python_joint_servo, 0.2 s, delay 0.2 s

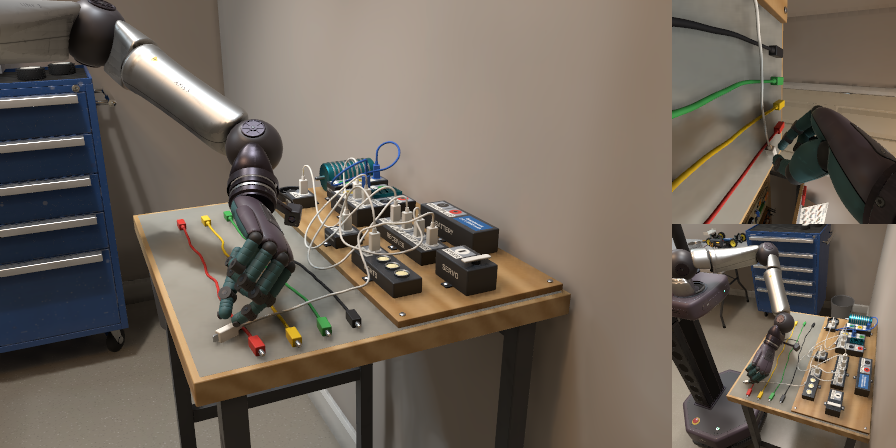R joints -43 94 -65 98 32 46 32, 404 -197 848, -67 -31 -68, 41 -91 0, 1, tips 16 35 123, 16 58 124, 6 44 73, -10 40 65, -21 39 59. Torso joints 753. Base. Camera 265 -842 1190, 36 87 -34, 92 -39 -2
arm.servo_j([-0.746, 1.645, -1.134, 1.718, 0.554, 0.795, 0.556])
arm.gripper.move(0.001)
arm.move_thumb(0.016, 0.035, 0.123)
arm.move_index(0.016, 0.058, 0.124)
arm.move_middle(0.006, 0.044, 0.073)
arm.move_ring(-0.010, 0.040, 0.065)
arm.move_little(-0.021, 0.039, 0.059)
torso.move(0.753)
base.move(0.000, 0.000, 0.000)

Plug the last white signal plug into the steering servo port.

arm.servo_j([-0.723, 1.676, -1.119, 1.679, 0.562, 0.812, 0.589])
arm.gripper.move(0.000)
arm.move_thumb(0.016, 0.041, 0.121)
arm.move_index(0.017, 0.052, 0.122)
arm.move_middle(0.006, 0.044, 0.069)
arm.move_ring(-0.010, 0.040, 0.062)
arm.move_little(-0.020, 0.039, 0.055)
